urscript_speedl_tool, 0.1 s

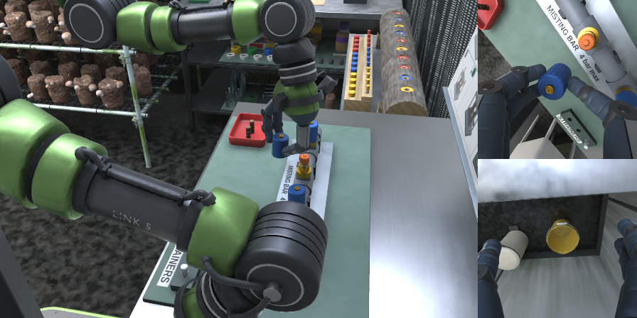R -42 529 294, 0 100 0, 98 0 -21, 126, tips 0 -75 146, 12 74 147, -12 74 147. L 61 463 698, -18 94 27, 50 33 -80, 22, tips 0 19 145, 12 -21 147, -12 -20 146. Base. Camera 617, -2 58 81, 100 4 0

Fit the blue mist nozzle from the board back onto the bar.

speedl(in_tool([0.001, 0.004, 0.002, 0.00, 0.00, 0.00]), a=5) # right
rq_move(0) # right
set_thumb([0.000, 0.000, 0.000]) # right
set_index([0.000, 0.000, 0.000]) # right
set_middle([0.000, 0.000, 0.000]) # right
speedl(in_tool([0.079, 0.037, -0.010, 0.00, 0.00, 0.00]), a=5) # left
rq_move(239) # left
set_thumb([0.000, 0.000, 0.000]) # left
set_index([0.000, 0.000, 0.000]) # left
set_middle([0.000, 0.000, 0.000]) # left
set_base([0.000, 0.000, 0.00])
